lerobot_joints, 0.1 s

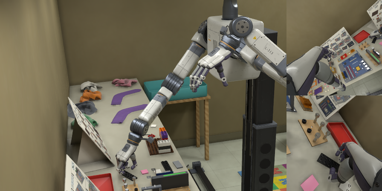R joints 41 -6 -65 39 22 -33 22, 595 94 22, 0 0 -100, 85 52 0, 25, tips 16 19 106, 16 75 107, 6 44 74, -10 40 67, -21 39 60. L joints -45 66 90 132 92 -98 18, 311 451 537, 0 0 -100, -100 0 0, 96, tips 15 12 123, 21 -106 124, 4 -106 125, -13 -107 122, -28 -104 102. Torso joints 856. Base. Camera 715 1605 948, -14 -93 -34, -98 17 -7
{"right_j1.pos": 40.8, "right_j2.pos": -6.4, "right_j3.pos": -64.6, "right_j4.pos": 39.0, "right_j5.pos": 22.4, "right_j6.pos": -33.4, "right_j7.pos": 22.3, "right_grip.pos": 26, "right_thumb_x.pos": 15.8, "right_thumb_y.pos": 19.1, "right_thumb_z.pos": 106.1, "right_index_x.pos": 16.3, "right_index_y.pos": 74.8, "right_index_z.pos": 107.1, "right_middle_x.pos": 6.2, "right_middle_y.pos": 43.8, "right_middle_z.pos": 74.3, "right_ring_x.pos": -9.8, "right_ring_y.pos": 40.2, "right_ring_z.pos": 66.6, "right_little_x.pos": -20.8, "right_little_y.pos": 39.0, "right_little_z.pos": 59.7, "left_j1.pos": -44.6, "left_j2.pos": 66.3, "left_j3.pos": 89.7, "left_j4.pos": 131.5, "left_j5.pos": 92.4, "left_j6.pos": -97.7, "left_j7.pos": 17.9, "left_grip.pos": 100, "left_thumb_x.pos": 15.0, "left_thumb_y.pos": 12.0, "left_thumb_z.pos": 123.1, "left_index_x.pos": 21.1, "left_index_y.pos": -105.7, "left_index_z.pos": 124.2, "left_middle_x.pos": 4.0, "left_middle_y.pos": -106.2, "left_middle_z.pos": 125.3, "left_ring_x.pos": -12.6, "left_ring_y.pos": -106.9, "left_ring_z.pos": 121.5, "left_little_x.pos": -28.1, "left_little_y.pos": -104.4, "left_little_z.pos": 102.2, "t1.pos": 855.7, "forward.pos": 0.0, "left.pos": 0.0, "turn_left.pos": 0.0}

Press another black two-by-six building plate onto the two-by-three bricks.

{"right_j1.pos": 41.6, "right_j2.pos": -8.1, "right_j3.pos": -66.9, "right_j4.pos": 34.0, "right_j5.pos": 24.3, "right_j6.pos": -30.1, "right_j7.pos": 22.4, "right_grip.pos": 27, "right_thumb_x.pos": 15.9, "right_thumb_y.pos": 18.7, "right_thumb_z.pos": 105.8, "right_index_x.pos": 16.2, "right_index_y.pos": 74.6, "right_index_z.pos": 107.1, "right_middle_x.pos": 6.2, "right_middle_y.pos": 43.8, "right_middle_z.pos": 74.7, "right_ring_x.pos": -9.9, "right_ring_y.pos": 40.2, "right_ring_z.pos": 66.9, "right_little_x.pos": -21.2, "right_little_y.pos": 39.0, "right_little_z.pos": 59.9, "left_j1.pos": -44.6, "left_j2.pos": 66.4, "left_j3.pos": 89.8, "left_j4.pos": 131.4, "left_j5.pos": 92.5, "left_j6.pos": -97.8, "left_j7.pos": 18.0, "left_grip.pos": 100, "left_thumb_x.pos": 15.0, "left_thumb_y.pos": 12.0, "left_thumb_z.pos": 123.1, "left_index_x.pos": 21.1, "left_index_y.pos": -105.7, "left_index_z.pos": 124.2, "left_middle_x.pos": 4.0, "left_middle_y.pos": -106.2, "left_middle_z.pos": 125.3, "left_ring_x.pos": -12.6, "left_ring_y.pos": -106.9, "left_ring_z.pos": 121.5, "left_little_x.pos": -28.1, "left_little_y.pos": -104.4, "left_little_z.pos": 102.2, "t1.pos": 854.6, "forward.pos": 0.0, "left.pos": -0.2, "turn_left.pos": 0.0}
